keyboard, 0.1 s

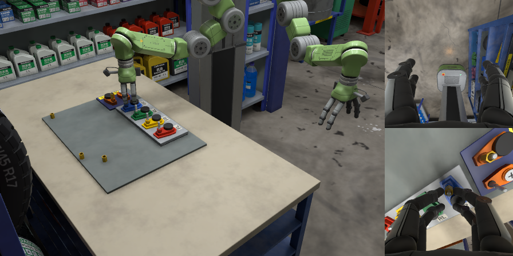R -266 750 1346, 0 100 0, -13 0 99, 16, tips 19 -16 146, 18 16 147, -18 15 147, -18 -17 146. L 533 749 1176, 0 100 0, -86 0 -51, 126, tips 18 74 147, 18 -74 147, -18 -74 147, -18 74 147. Base. Camera 826, -1 55 83, 100 1 0

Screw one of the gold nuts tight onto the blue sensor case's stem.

R> d1 r1 s2 e7 x5 thumb 0 1 0 index 0 2 0
